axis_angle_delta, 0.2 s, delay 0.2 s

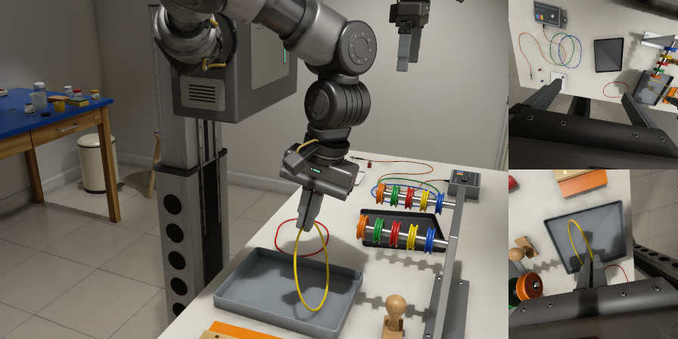R 385 -405 153, -20 -1 -98, -98 -2 20, 2. L 457 -14 365, 0 0 -100, 0 -100 0, 110. Camera 630 -1070 528, -42 83 -37, 89 45 -1

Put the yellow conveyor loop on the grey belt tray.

right position: -4.7 -0.2 -0.5; rotation: 0.60 0.80 0.01 0.5; gripper: 0.0
left position: 0.0 0.0 0.0
